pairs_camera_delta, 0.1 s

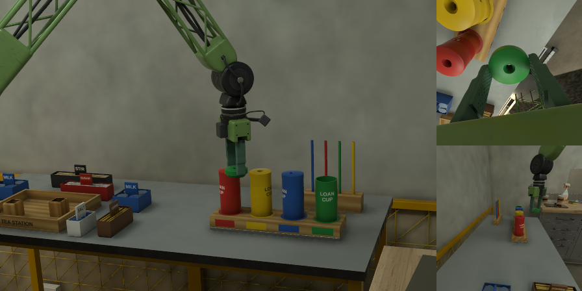R 47 64 1745, 5 97 24, 33 21 -92, 58. Base. Camera 675, -5 -97 -24

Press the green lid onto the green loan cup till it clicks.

position x=+53 y=-11 z=+0 rotation rx=+0.0 ry=+0.1 rz=-0.2 grip=-12 | base forward=+0 left=+0 turn_left=+0.0
